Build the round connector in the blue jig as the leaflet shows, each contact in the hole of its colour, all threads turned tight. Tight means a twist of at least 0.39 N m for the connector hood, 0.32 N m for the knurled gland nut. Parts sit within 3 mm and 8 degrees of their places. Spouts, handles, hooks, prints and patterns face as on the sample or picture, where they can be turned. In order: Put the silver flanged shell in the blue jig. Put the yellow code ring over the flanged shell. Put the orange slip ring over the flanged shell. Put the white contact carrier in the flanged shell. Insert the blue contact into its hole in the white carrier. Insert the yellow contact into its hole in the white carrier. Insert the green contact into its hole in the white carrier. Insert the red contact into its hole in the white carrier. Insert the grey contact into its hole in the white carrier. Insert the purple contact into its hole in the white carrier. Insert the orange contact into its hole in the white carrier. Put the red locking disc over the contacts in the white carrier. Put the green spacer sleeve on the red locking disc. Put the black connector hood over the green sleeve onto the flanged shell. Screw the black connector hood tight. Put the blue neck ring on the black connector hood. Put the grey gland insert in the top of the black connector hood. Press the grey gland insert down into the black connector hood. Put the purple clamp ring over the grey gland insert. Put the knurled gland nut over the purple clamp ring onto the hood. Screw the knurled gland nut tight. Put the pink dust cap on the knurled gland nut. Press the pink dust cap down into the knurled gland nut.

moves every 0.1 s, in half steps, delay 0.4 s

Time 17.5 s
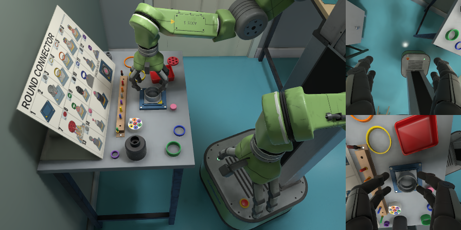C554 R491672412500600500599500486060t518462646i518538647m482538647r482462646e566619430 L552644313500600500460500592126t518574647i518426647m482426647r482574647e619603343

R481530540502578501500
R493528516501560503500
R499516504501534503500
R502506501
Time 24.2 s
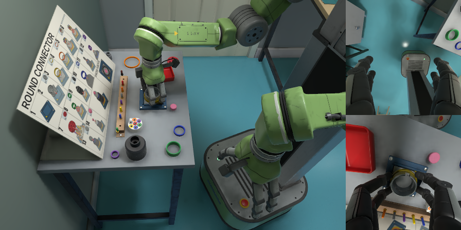C554 R495681406500600500537500407048t518468647i518533647m482534646r482468646e568625430 L551644313500600500460500592126t518574647i518426647m482426647r482574647e619603343

R491456520500502500500
R480456542
R467474569
R458494591500502500500
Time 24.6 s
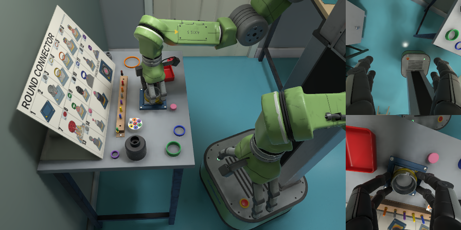C554 R495678406500600500537500407055t518465647i518536646m482537646r482465646e568625430 L551644313500600500460500592126t518574647i518426647m482426647r482574647e619603343

R452506602
R450512602
R450514602502502501500
R453514598
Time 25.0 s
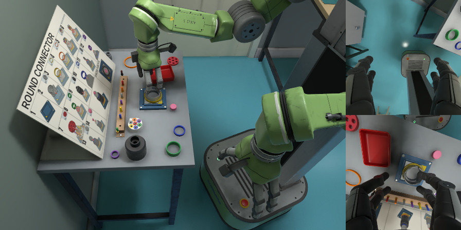C554 R491670414500600500536500407060t518462647i518538646m482538646r482462646e565622431 L552644313500600500460500592126t518574647i518426647m482426647r482574647e619603343

R460522586
R469530570
R482530543502502501500
R492528518
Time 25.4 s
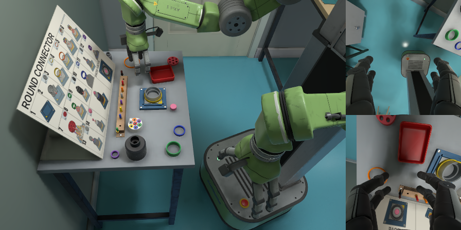C554 R480673437500600499535499406060t518462647i518538646m482538646r482462646e556620436 L551644313500600500460500592126t518574647i518426647m482426647r482574647e619603343

R499516502
R503506499
hold
hold
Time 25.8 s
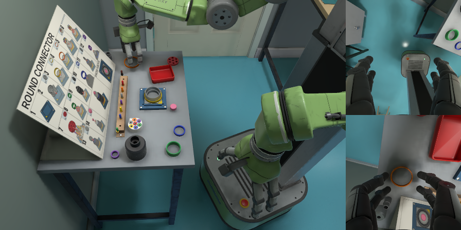C554 R472679452501600499534499406060t518462647i518538646m482538646r482462646e548619441 L551644313500600500460500592126t518574647i518426647m482426647r482574647e619603343

hold
R501506498
R501514498
R503516499
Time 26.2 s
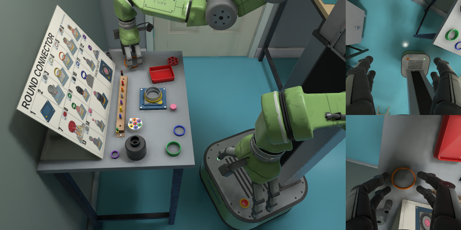C554 R472681452500600500534500406060t518462647i518538646m482538646r482462646e548619442 L551644313500600500460500592126t518574647i518426647m482426647r482574647e619603343

R504514499
hold
hold
hold
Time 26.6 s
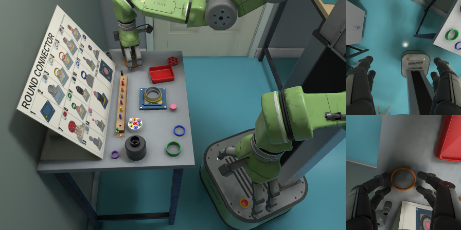C554 R472684452500600500534500406060t518462647i518538646m482538646r482462646e548620441 L551644313500600500460500592126t518574647i518426647m482426647r482574647e619603343

hold
Rt500505500i500495500m500495500r500505500
hold
Rt500505500
R500502500t500505500i500495500m500495500r500505500
Rt500505500i500495500m500495500r500505500
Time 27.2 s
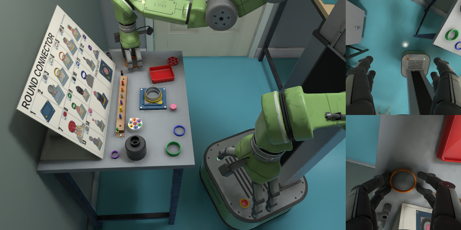C554 R472685452500600500534500406060t518462647i518538646m482538646r482462646e548620441 L551644313500600500460500592126t518574647i518426647m482426647r482574647e619603343

Rt500505500
Rt500499500i500499500m500501500r500500501
Rt500503499i500495499m500495499r500504499
Rt500506498i500491498m500490498r500508498
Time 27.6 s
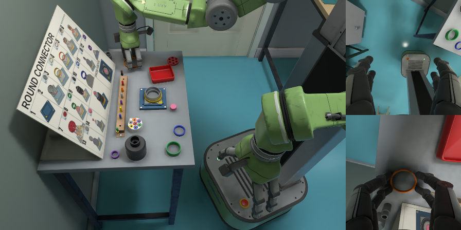C554 R472685452500600500534500406049t518468647i518533646m482534646r482467646e548620441 L551644313500600500460500592126t518574647i518426647m482426647r482574647e619603343

hold
Rt500506499m500491499
Ri500493499r500507499
hold
